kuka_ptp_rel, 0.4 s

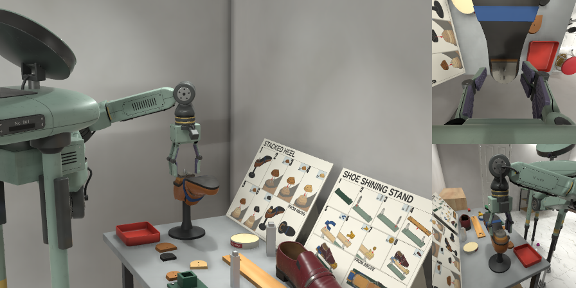R joints -52 109 72 97 68 105 64, 700 -2 210, 0 0 -100, -91 42 0, 68. Torso joints 604. Camera -824 -1414 731, 75 63 -21, 64 -76 0

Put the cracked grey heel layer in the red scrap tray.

PTP_REL {A1 0.05, A2 -0.04, A3 0.07, A4 0.01, A5 0.05, A6 -0.06, A7 -0.02}
GRIP(28.3)
